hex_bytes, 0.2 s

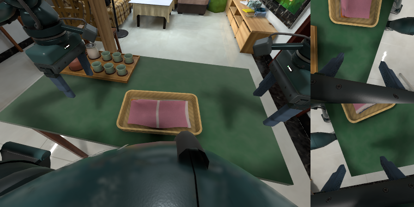R 272 251 189, 0 100 0, 21 0 98, 83. L -218 249 275, 0 100 -1, -21 -1 -98, 85. Base. Head 12 52. Camera 456, 0 79 62, 100 0 0

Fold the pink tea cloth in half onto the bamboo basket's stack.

7237677D480E7E38000006EA8927D980F8027FF00D800800800800800
